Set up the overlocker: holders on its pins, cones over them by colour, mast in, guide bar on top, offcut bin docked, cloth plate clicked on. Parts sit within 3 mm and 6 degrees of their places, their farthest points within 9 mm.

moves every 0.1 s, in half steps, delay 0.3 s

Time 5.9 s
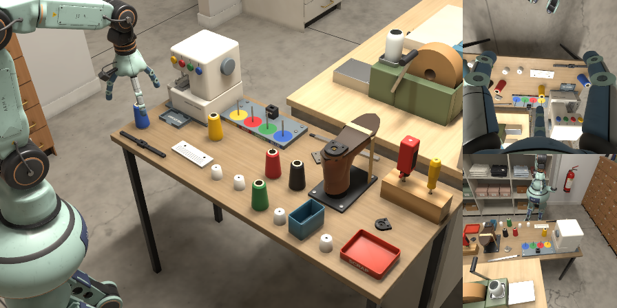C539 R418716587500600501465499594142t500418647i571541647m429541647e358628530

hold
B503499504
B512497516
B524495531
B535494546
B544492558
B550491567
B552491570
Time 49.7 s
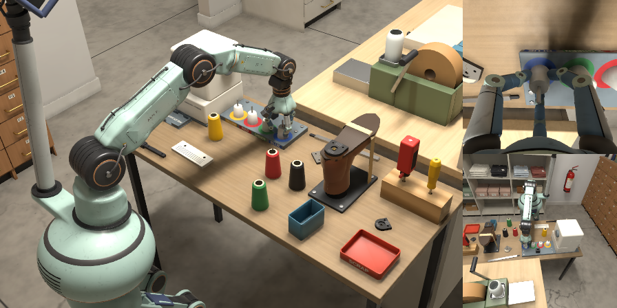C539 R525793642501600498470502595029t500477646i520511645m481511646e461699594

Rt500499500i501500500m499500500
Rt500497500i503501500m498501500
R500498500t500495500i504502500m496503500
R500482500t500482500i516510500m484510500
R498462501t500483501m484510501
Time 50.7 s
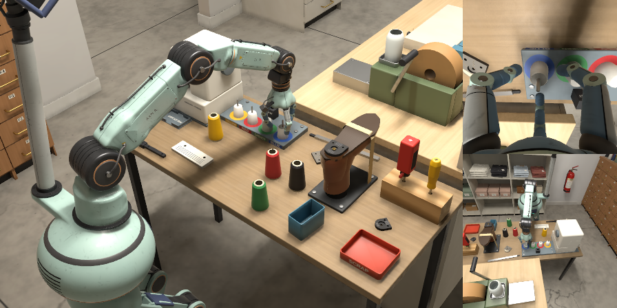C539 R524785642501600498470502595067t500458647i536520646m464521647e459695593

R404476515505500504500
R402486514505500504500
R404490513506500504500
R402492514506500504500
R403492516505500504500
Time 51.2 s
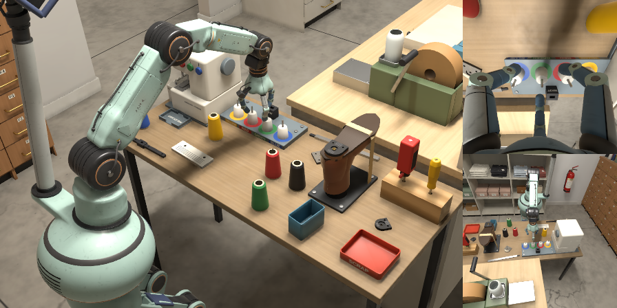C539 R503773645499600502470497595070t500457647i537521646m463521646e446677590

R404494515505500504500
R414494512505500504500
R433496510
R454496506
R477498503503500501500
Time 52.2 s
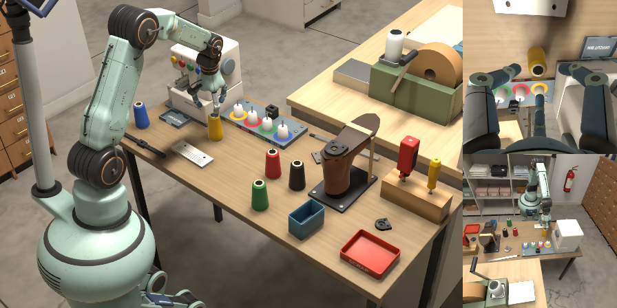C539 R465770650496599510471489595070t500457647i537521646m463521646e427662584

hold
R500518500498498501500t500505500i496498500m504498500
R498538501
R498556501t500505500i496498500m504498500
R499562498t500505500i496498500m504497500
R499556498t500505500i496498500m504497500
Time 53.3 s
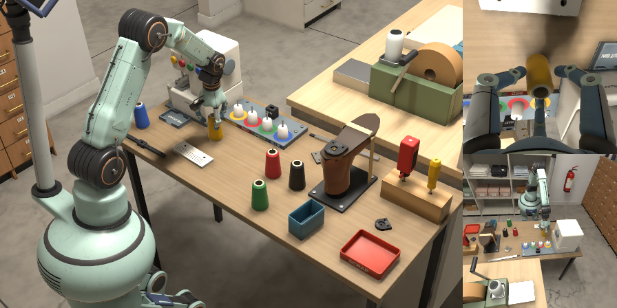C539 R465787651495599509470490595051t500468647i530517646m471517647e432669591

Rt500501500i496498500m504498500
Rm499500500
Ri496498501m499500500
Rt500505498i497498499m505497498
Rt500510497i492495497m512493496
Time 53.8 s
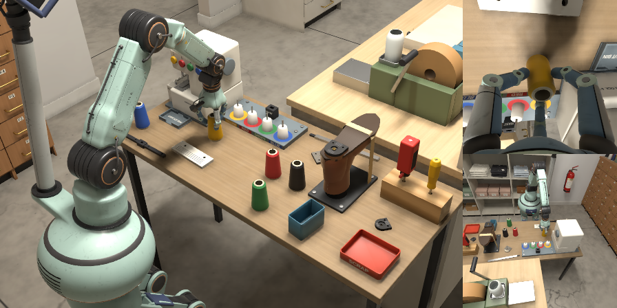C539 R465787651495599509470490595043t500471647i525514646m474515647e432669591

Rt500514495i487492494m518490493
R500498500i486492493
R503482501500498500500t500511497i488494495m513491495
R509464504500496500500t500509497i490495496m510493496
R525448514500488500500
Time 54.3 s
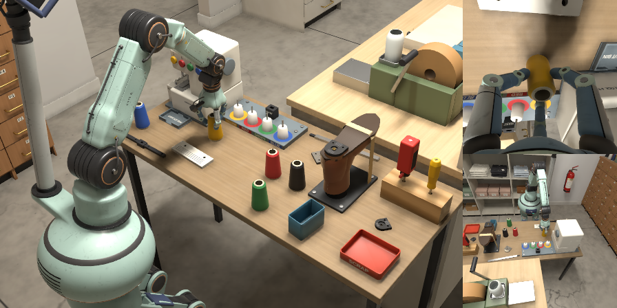C539 R465787651495599509470490595039t500473646i524513646m476515646e432669591

R542436526500480500500i491495496m511493496
R551428534500476500500t500510496i489494495m512492495
R553430542500472500500t500511496i487493495m514491494
R552436554500468500500t500512495i486493494m515490493
R547446561500468500500
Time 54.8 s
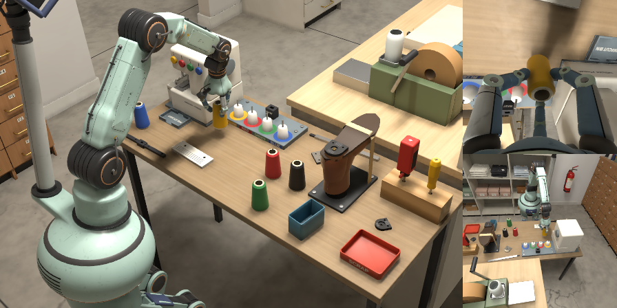C539 R473772655494599508457490590039t500473647i524513646m475515647e433668590

R539466568500468500500
R530486568500470500500i486492494
R519502555502476499500
R513508538502482499500
R506506520
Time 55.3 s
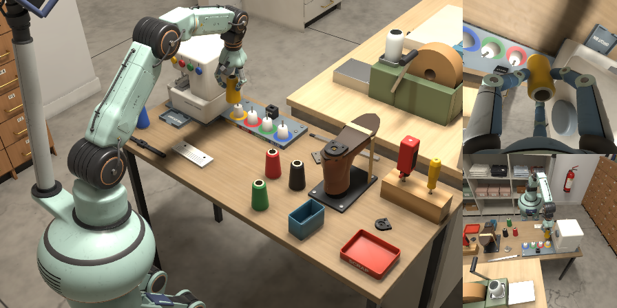C539 R484760670491599506435490575039t500474646i523514646m475515646e438678597

hold
hold
hold
hold
hold
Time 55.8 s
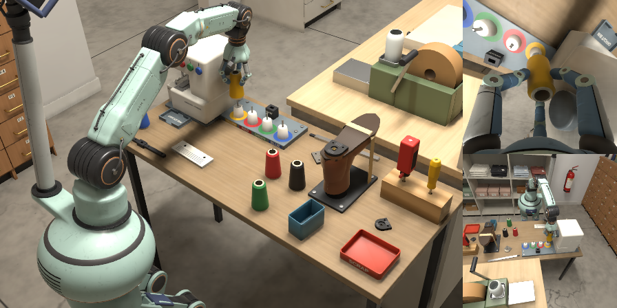C539 R486761677491599505427490568039t500474646i523514646m475515646e442688604

hold
R499506498499500498500
R500516496498500496500
R499522498498500496500
R500528500
R500542500
R499554498
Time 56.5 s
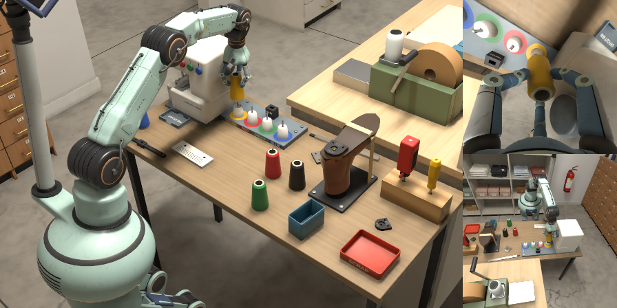C539 R486763676493600505427492568039t500474646i523514646m475515646e441688604

R499558498
R500552500
R500542500
R498530501
R498514501
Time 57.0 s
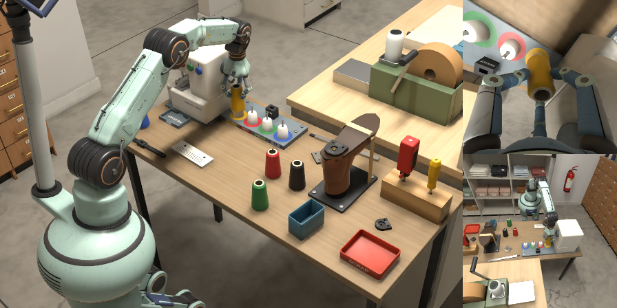C539 R486776676493600504427492568039t500474646i523514646m475515646e442690606

R500504500
hold
hold
R500502500t500509497i489494496m512493496
Rt500503499i496498499m504498499
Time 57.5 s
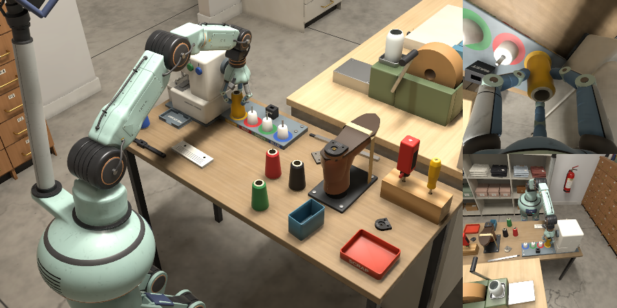C539 R486782676493600505427492568039t500473646i524513646m475515646e443693607

Rt500499500i501501500m499500500
R500498500t500497500i503502500m497501500
R500482500t500495500i504502500m496502500
R501462497t500484500i513508500m487507500
R506442486t500487500i511506500m490506500
R512434467500502500500m493504500
R521448440497506499500i503502500
R528468418497508499500
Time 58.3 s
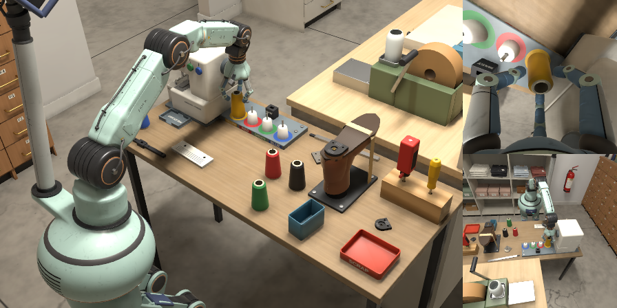C539 R487774675493600505427492568065t500459647i534520646m465520647e442689605

R531488408497508499500
R532500405496508497500
R534506404496510497500
R534506404497508499500
R532506405497508499500
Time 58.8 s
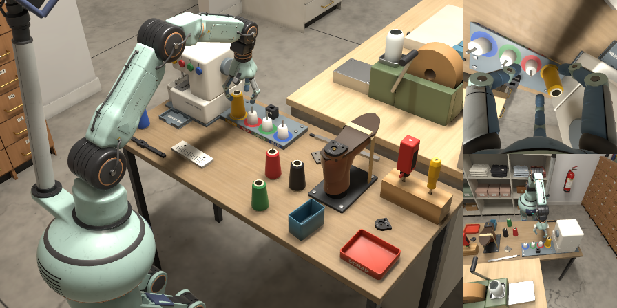C539 R494767654495600504432494573070t500457647i537521646m463521647e442676592

R531506403496508497500
R532506405496508497500
R532504405496510497500
R534504404498510496500
R531506403498508496500
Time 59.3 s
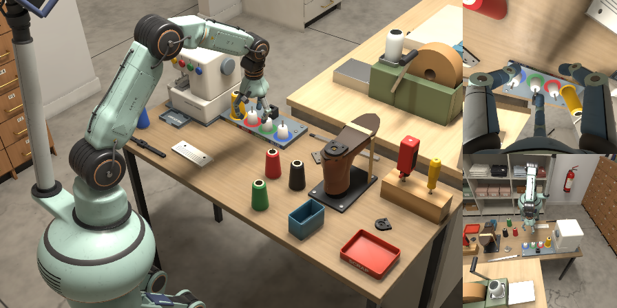C539 R502769630497600502437496578070t500457647i537521646m463521647e443670582

R530504408496508497500
R530504417497508499500
R524504434497506499500
R515504454497504499500
R508502476
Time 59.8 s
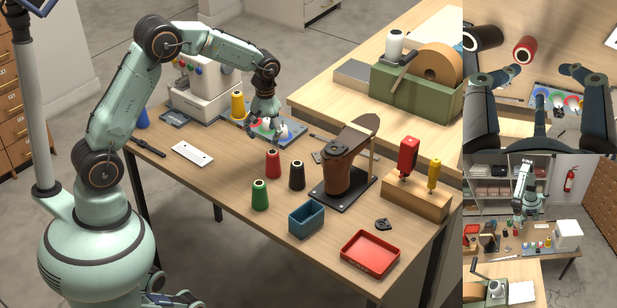C539 R512770602499600501445499583070t500457647i537521646m463521647e444665571

hold
R500500500
hold
hold
hold
hold
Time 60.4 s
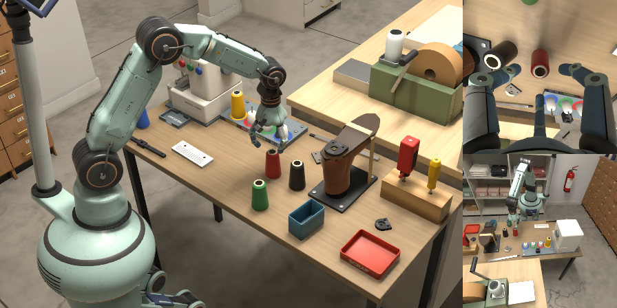C539 R514771596500600500446500584070t500457647i537521646m463521647e445665569

R500516500t500505500i496498500m504497500
R501536502
R501552502t500505500i496498500m504497500
R500562500501502497500t500505500i496497500m505498500
R499556498t500505500i496497500m505498500
R497542499500500500500t500505500i496497500m505498500
R498522501t500505500i496498500m504497500
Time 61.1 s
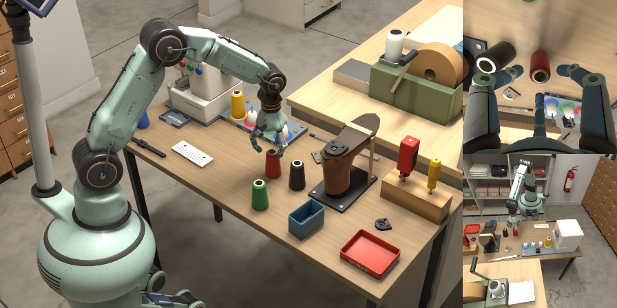C539 R514779596500600500446500584061t500462647i533520646m467519647e449668570

R500508500t500505500i496498500m504497500
Rt500505500i496498500m504497500
Rt500505500i496498500m505498500
Rt500505500i496498500m501500500
Rt500500499i496498500
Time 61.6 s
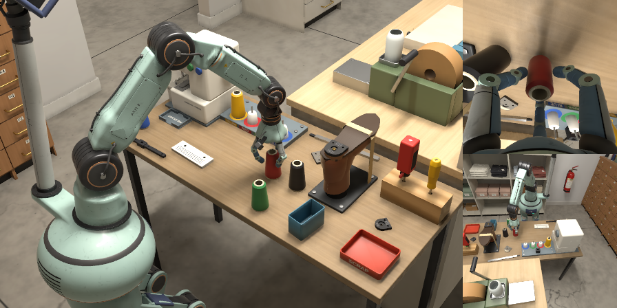C539 R514787596500600500447500585047t500470647i528516646m473516647e451671572

Rt500503499i497498499m505497498
Rt500507497i492495497m511493496
Rt500511496i489494495m514491494
Rt500510497i490494496m512493496
R501496502t500509497
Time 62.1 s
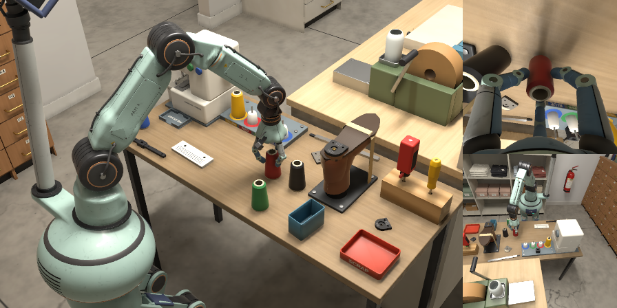C539 R514787596500600500447500585042t500472647i524514647m474515647e451670571

R499480507t500510497i489494496m513492495
R496464518t500509497i490495496m511493495
R491454545
R486452573i489494496m512492495
R482454588t500511496i488493495m513491494
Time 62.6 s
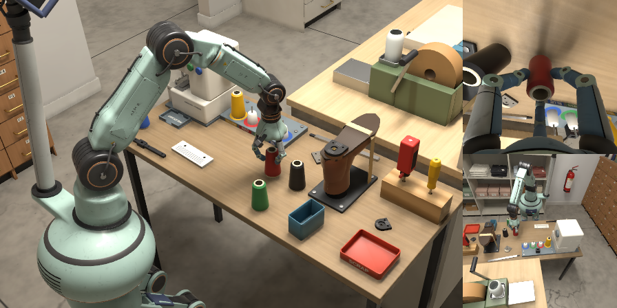C539 R514784597500600500447500585039t500474646i524514646m476514647e451670571

R480454593t500512496i486492494m515490494
R480456598m516490493
R479458596
R478456597t500512495
R479456596
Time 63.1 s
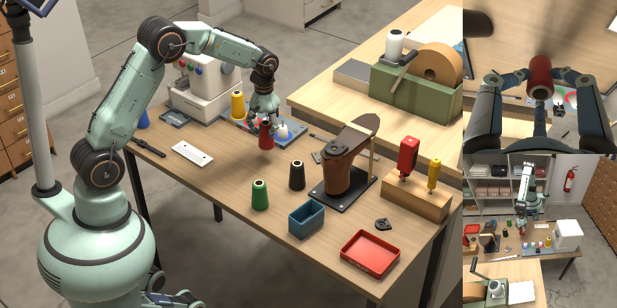C539 R509771618500600500447500585039t500474646i524514646m476514646e445668577

R479462599
R480470600
R480484600
R479500594
R482512574
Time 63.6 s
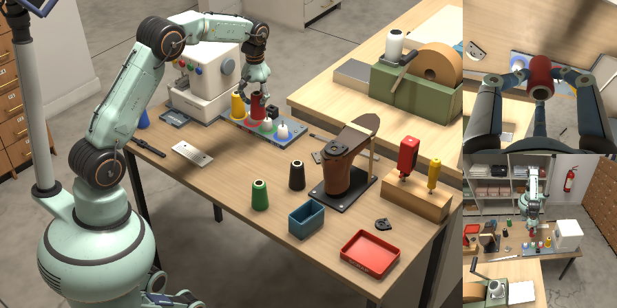C539 R503759647500600500447500585039t500474646i524514646m476514646e443675589

R488514551
R495508525
R499504507
hold
hold
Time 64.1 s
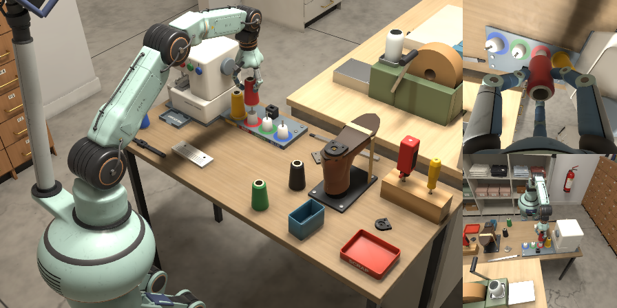C539 R499761664500600500446500584039t500474646i524514646m476514646e444684599

hold
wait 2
R500506500
R500514500498500501500
R500522500
R500530500
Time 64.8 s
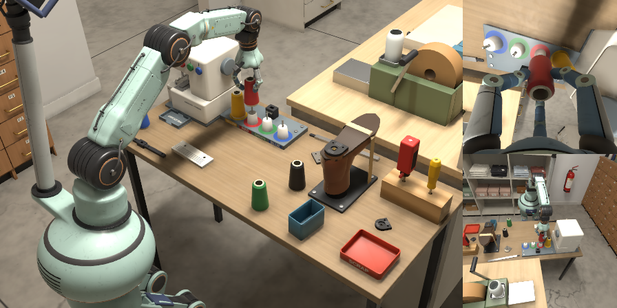C539 R499761665500600500447500585039t500474646i524514646m476514646e444685599

R499542498t500512496i485492494m515490494
R499554498
R500556500
R500554500
R499542498
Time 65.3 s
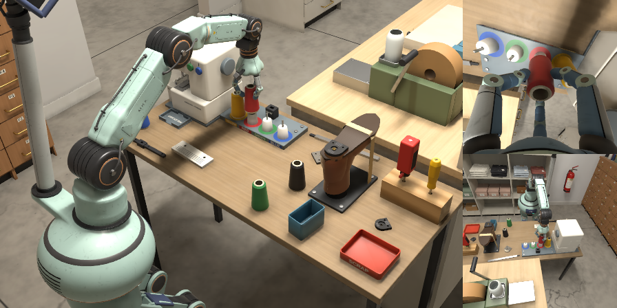C539 R499771665499600499447500585039t500474646i524514646m476514647e446688601

R499530498
R500516500
hold
R500500500
hold
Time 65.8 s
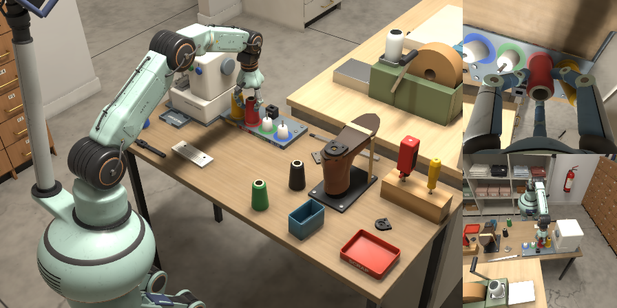C539 R499781665499600499447500585039t500474646i524514646m476514647e447691602

Rt500509496i489493495m512493495
R500502500t500503499i496498499m504497499
Rt500499500i501501500m499500500
Rt500497500i502502500m497502500
R500498500t500495500i504503500m496503500
R500480500t500483500i514508500m487508500
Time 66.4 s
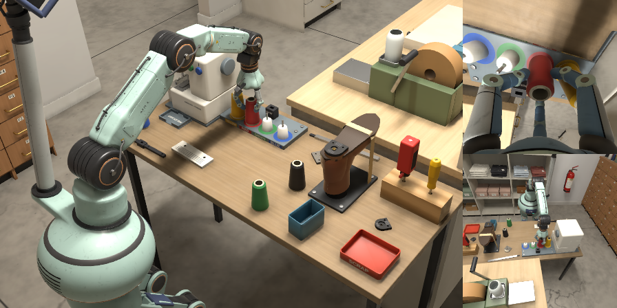C539 R499782665500600499447500585040t500473647i524514646m475514647e447691602

R501456497t500486500i511506500m489506500
R502436481t500491500
R502428461m498501500
R502444429
R503470404
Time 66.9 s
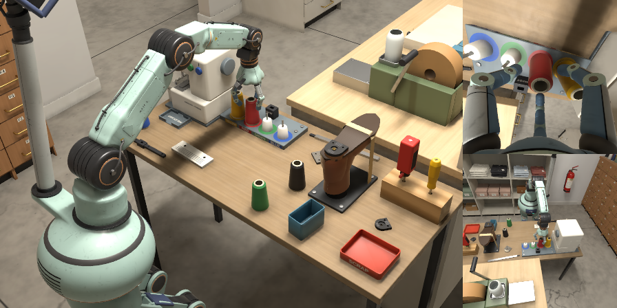C539 R499775664500600499447500585068t500457647i536521647m464521647e446689602

R503492391
R503502391
R503506391
R502506389
R503506391
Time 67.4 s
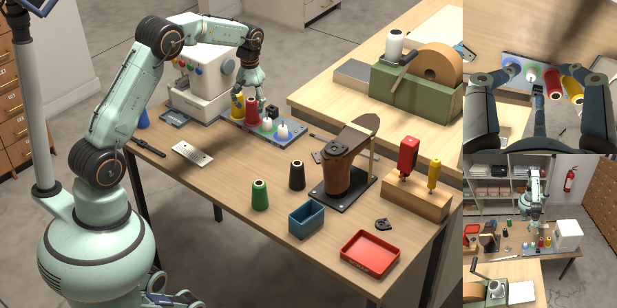C539 R500766638500600500447500585070t500457647i537522646m463522647e441670585

R503504391
R502504394
R503504391
R503504393
R503504393
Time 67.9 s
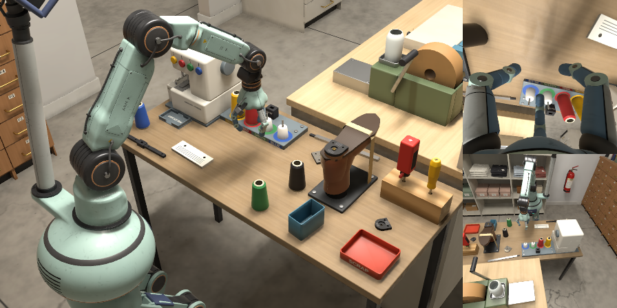C539 R500768611500600500447500585070t500457647i537522646m463522647e438662574

R502504394
R503504393
R503504395
R502504402500500500500
R500504421
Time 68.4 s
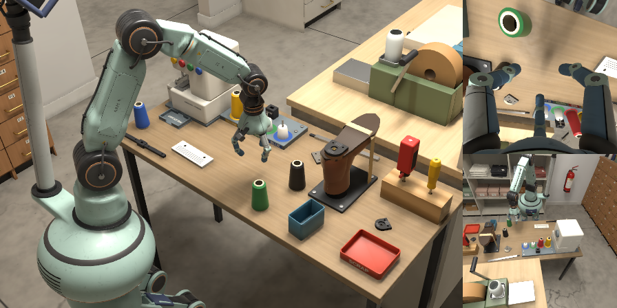C539 R501769582500600500447500585070t500457647i537522646m463522647e434656563

R501504445
R502502472
hold
R500500500
hold
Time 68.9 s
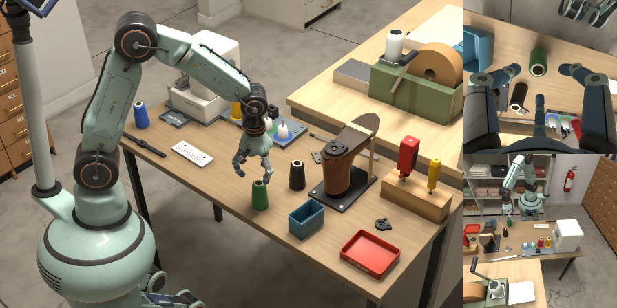C539 R501770561500600501447499585070t500457647i537522646m463522647e434655556

hold
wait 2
R503518501t500505500i496497500m505497500
R505538502
R504554500t500505500m505497500
R502562499t500505500i496498500m505497500
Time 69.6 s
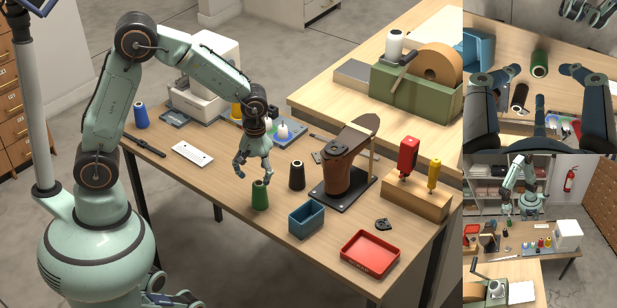C539 R502771560500600500447500585070t500457647i537522646m463521647e434655556

R500560500t500505500i496498500m505497500
R498544501t500506500i496498500m505497500
R498524501t500506500i496498500m505497500
R500508500t500506500i496498500m505497500
Rt500506500i496498500m505497500
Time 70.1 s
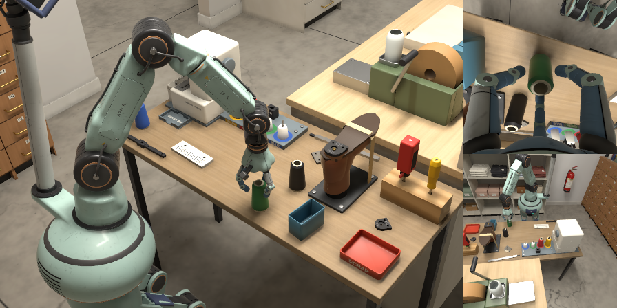C539 R502786560500600500447500585052t500466647i531518646m472516647e444661557

Rt500506500i496498500m501499500
Rt500501499i496498500
Rt500500499i499499500
Rt500506498i495497498m508495497
Rt500511497i491494497m513492495
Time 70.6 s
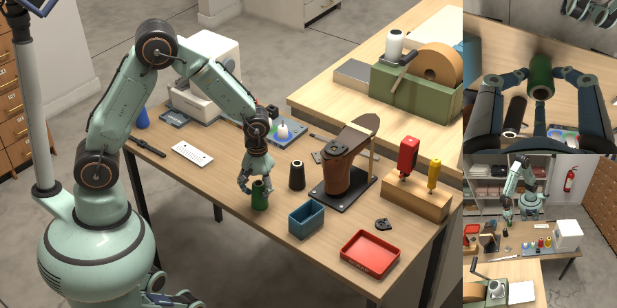C539 R502787560500600500447500585042t500473647i526515647m475515647e445661557

Rt500513496i489493495m515491494
Rt500510497i490494496m512492495
R501496502
R501482506
R502466517500498500500
R506458546500496500500
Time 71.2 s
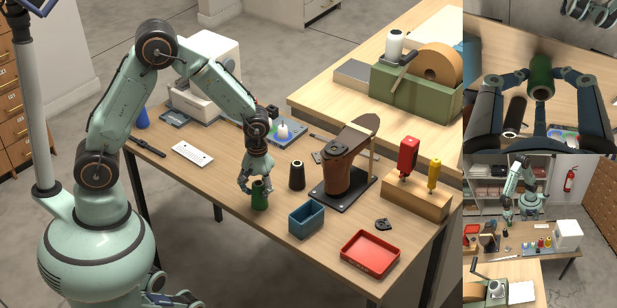C539 R502787560500600500447500585039t500474647i525514646m476515647e445661557

R509458574500494500500i489494496m512491495
R509464592500492500500t500511496i488493495m514490494
R510468598500492500500t500513495i486492494m515490493
R511472600500492500500m516489493
R510474603500492500500i486492494
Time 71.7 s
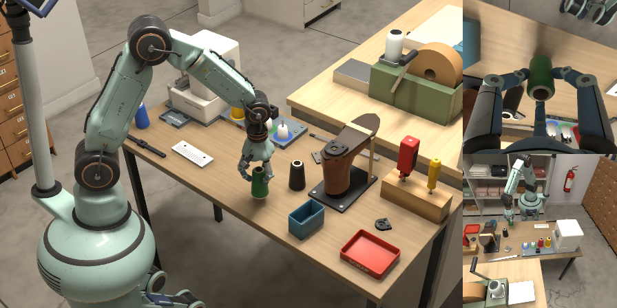C539 R504778572500600500444500583039t500474647i525514646m476514647e440659561

R510472603501492502500
R510472603503492501500
R511472600502492499500
R511472600502492499500
R511472600502492499500
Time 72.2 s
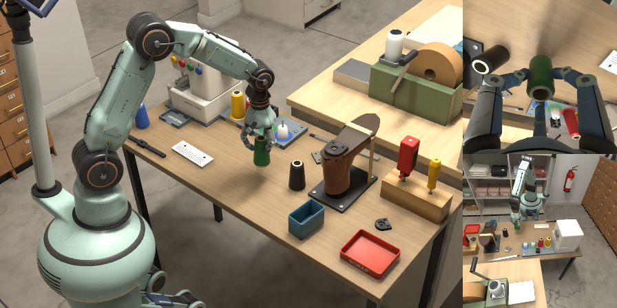C539 R506771597500600499438501579039t500474647i525514646m476514647e440662569

R510472598500492500500
R510472603500492500500
R512476602502492499500
R512488597503492501500
R508498590503492501500
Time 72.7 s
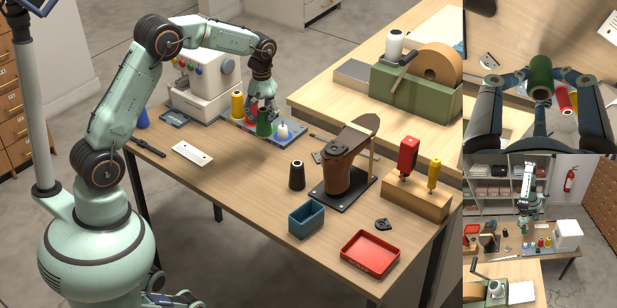C539 R509763625500600499432501574039t500474647i525514646m476514647e443668579

R507508571502494499500
R504512552502496499500
R502508526
hold
hold
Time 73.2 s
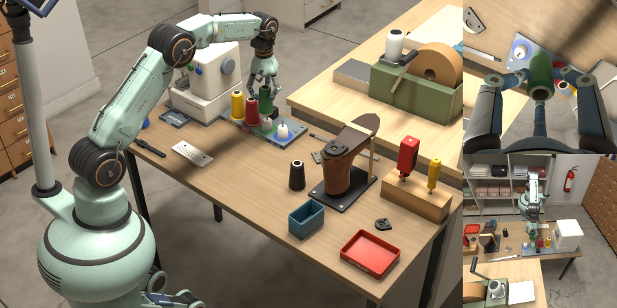C539 R511760650500600499427500568039t500474647i525514646m476514647e449682592

hold
hold
hold
hold
R503506501499500498500
R504514500496500497500
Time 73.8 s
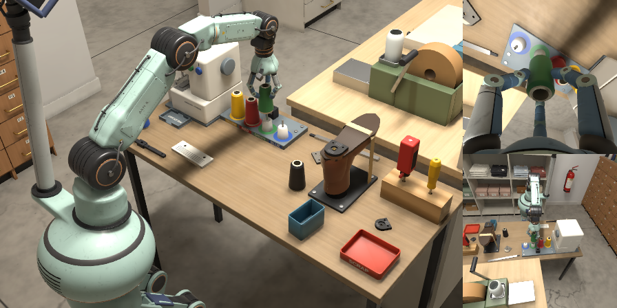C539 R511761653500600500427500568039t500474647i525514646m476514647e450685594

R503524501
R500530500
R500542500
R500552500
R500556500
R499554498
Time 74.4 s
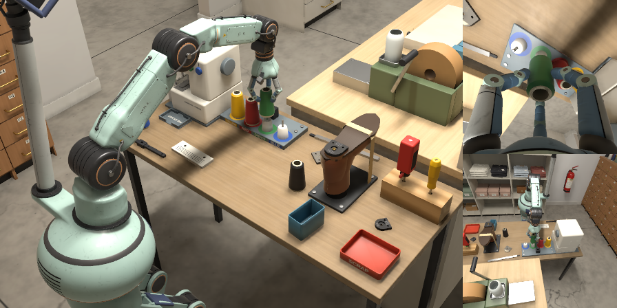C539 R512766653501600499427502568039t500474647i525514646m476514647e450687595

R499542498
R500528500
R500516500
hold
hold
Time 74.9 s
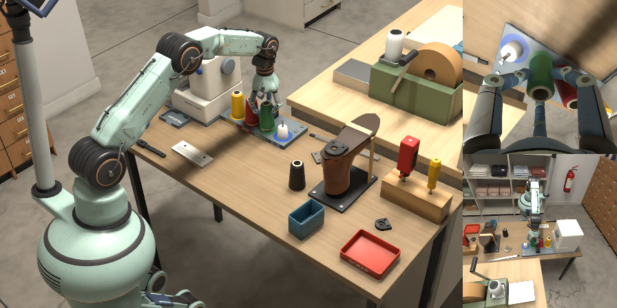C539 R512780653501600498427502568039t500474647i525514646m476514647e452691597

R500502500t500507498i493496498m508494497
Rt500499500i499500500m501500500
Rt500498500i502501500m498501500
R500496500t500496500i503502500m496502500
R500480500t500489500i509505500m491505500
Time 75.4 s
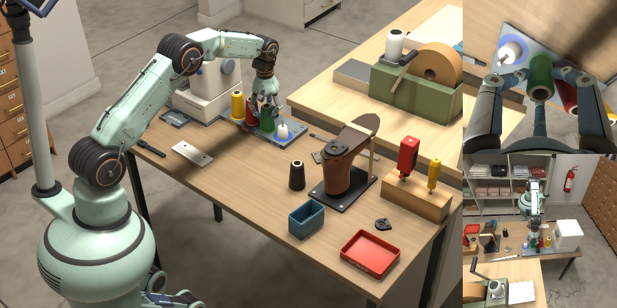C539 R512782653501600499427502568039t500473647i525514646m476514647e453691597

R497458499t500485499i513508500m487507499
R482438491t500489499i508505500m490505499
R461430482m495503500
R433448469t500499500
R410474461
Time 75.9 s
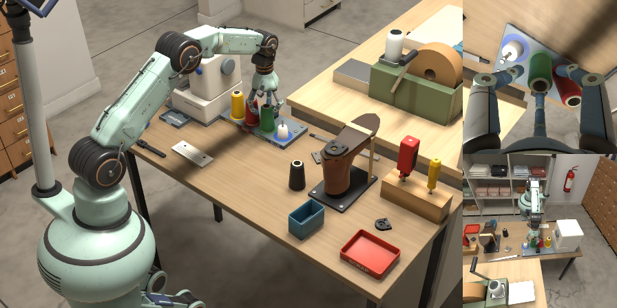C539 R511776653501600499427502568065t500460647i535520646m466520647e452690597

R399492462501498502500
R398500467
R394504473
R392504479
R390504487
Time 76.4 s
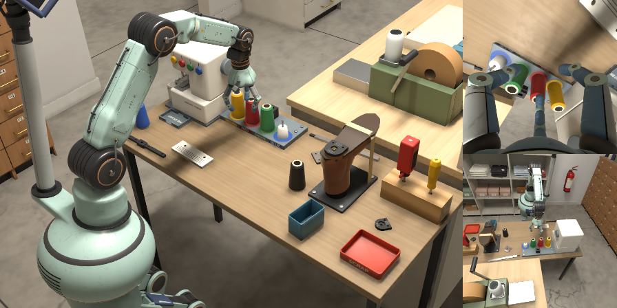C539 R487767643501600500426501568070t500457646i537521646m463522647e435667586

R391502493
R393502501
R393504510
R392504522
R394502530
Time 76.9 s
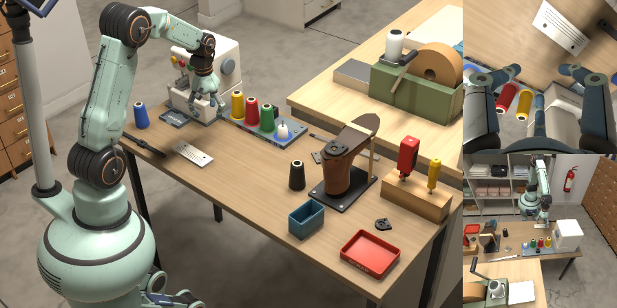C539 R460768639501600499426501568070t500457646i537521646m463522647e423658580

R397504537
R401504544501500502500
R403504552
R407504559
R411504563
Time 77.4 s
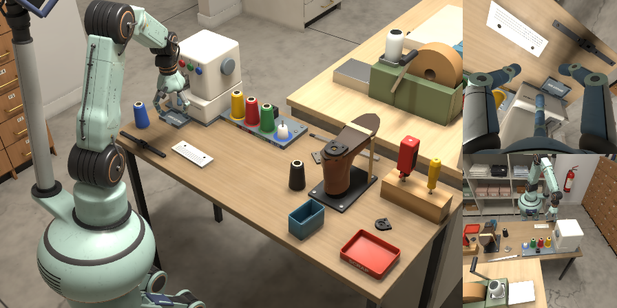C539 R429769648501600499426502568070t500457646i537521646m463522647e413656581

R414506569
R421506570
R430504570
R446504557
R462502540
